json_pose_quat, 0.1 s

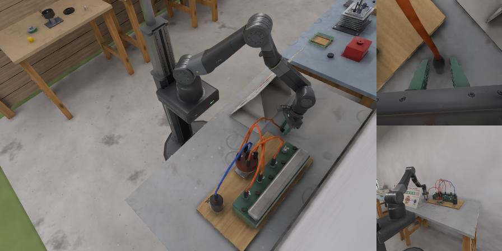R 583 154 889, -13 -26 -96, -79 61 -6, 35. Base. Camera 873 -585 1976, -50 32 -80, 68 72 -14
{"arm": {"position": [0.583, 0.154, 0.889], "rotation": [0.115, 0.435, -0.889, 0.090], "gripper": 0.035}, "base": [0.000, 0.000, 0.000]}

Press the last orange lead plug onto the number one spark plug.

{"arm": {"rotation": [0.114, 0.436, -0.888, 0.089], "gripper": 0.000}}
